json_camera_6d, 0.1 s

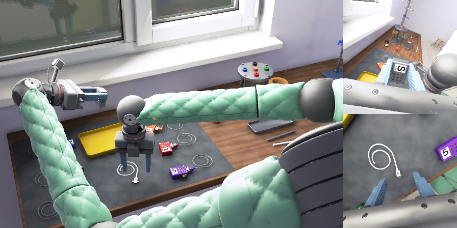R -106 163 1318, 1 82 57, 100 3 -5, 60. L -212 -60 1281, 83 -3 56, 52 42 -74, 34. Camera 951, 0 -82 -58
{"right": {"position": [-0.106, 0.163, 1.318], "rotation": [0.059, -0.574, 0.817, 0.998, 0.029, -0.052], "gripper": 0.060}, "left": {"position": [-0.212, -0.060, 1.281], "rotation": [0.212, -0.909, -0.360, 0.522, 0.417, -0.744], "gripper": 0.034}}

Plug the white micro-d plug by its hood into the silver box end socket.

{"right": {"position": [-0.106, 0.167, 1.321], "rotation": [0.058, -0.576, 0.815, 0.998, 0.031, -0.050], "gripper": 0.060}, "left": {"position": [-0.211, -0.060, 1.281], "rotation": [0.213, -0.908, -0.361, 0.522, 0.418, -0.744], "gripper": 0.000}}
